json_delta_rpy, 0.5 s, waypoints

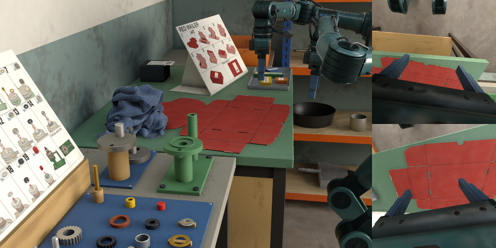R 485 -14 144, 0 0 -100, 1 100 0, 109. L 322 128 129, 10 -2 -99, 17 98 0, 110. Base. Camera 445 1530 523, 18 -92 -34, -98 -19 -3

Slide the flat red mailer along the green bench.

{"right": {"position": {"x": 99.5, "y": 34.6, "z": -59.6}, "rotation": {"roll": -0.2, "pitch": -0.2, "yaw": -8.5}, "grip": 0.80}, "left": {"position": {"x": 0.6, "y": -0.7, "z": -11.6}, "grip": 0.47}, "base": {"forward": 0.1, "left": 0.0, "turn_left": 0.0}}
